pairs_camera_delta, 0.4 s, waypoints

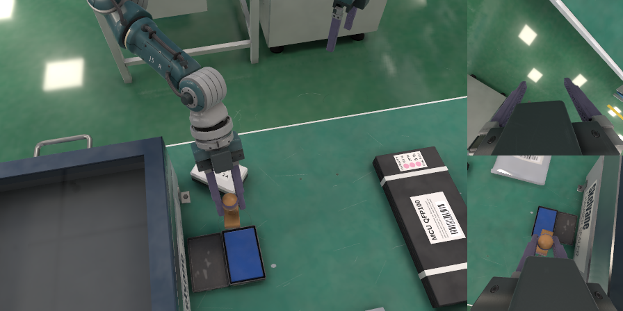R -6 92 693, 19 85 49, -95 28 -12, 29. L 258 -292 909, 4 51 86, -58 71 -40, 80. Camera 753, -5 -51 -86

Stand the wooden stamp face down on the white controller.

R: position x=-25 y=-71 z=+44 rotation rx=+0.1 ry=+1.1 rz=+1.9 grip=-29 | L: rotation rx=+0.0 ry=+0.1 rz=-0.1
